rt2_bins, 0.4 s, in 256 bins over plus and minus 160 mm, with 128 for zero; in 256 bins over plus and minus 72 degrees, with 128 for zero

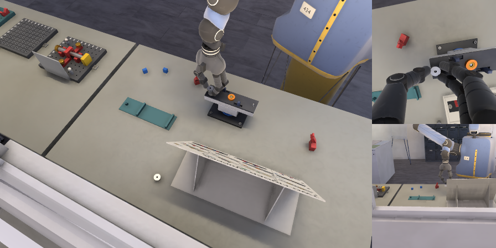R 645 -92 969, 1 0 -100, -18 98 0, 17, tips 0 -19 177, 15 22 178, -15 19 178. Base. Camera 1088 376 1746, -29 -44 -85, -77 63 -6

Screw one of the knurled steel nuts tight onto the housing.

0 128 128 127 128 127 124 255 128 150 115 128 108 120 128 108 119 128 128 128
